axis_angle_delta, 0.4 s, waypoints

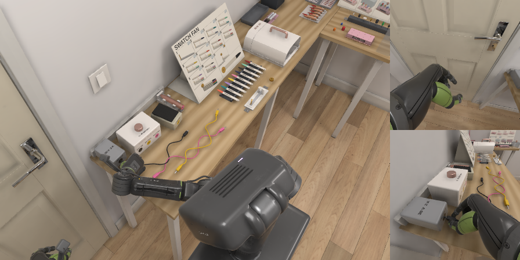R 585 -155 31, 60 -4 -80, -6 -100 1, 1, tips 17 35 124, 16 57 126, 6 45 63, -10 43 56, -22 41 51. L 457 221 188, 28 -53 -80, -88 -47 0, 17, tips 15 -24 124, 15 -69 125, 6 -44 74, -10 -40 66, -21 -39 59. Base. Camera -6 221 1119, 34 -49 -80, -82 -58 1

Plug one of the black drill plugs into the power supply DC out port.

right position: 0.4 0.0 0.1; rotation: 0.22 -0.23 0.95 0.5; gripper: 0.0; thumb: 0.2 1.3 -0.4; index: 0.2 -1.3 -0.5; ring: 0.0 0.0 0.0; little: 0.1 -0.1 0.1
left position: 0.0 0.0 0.0; gripper: 1.7; thumb: 0.0 0.0 0.0; index: -0.1 0.0 0.0; middle: 0.0 0.0 -0.1; ring: 0.0 0.0 -0.1; little: 0.0 0.0 0.0
base: 0.0 0.0 0.0
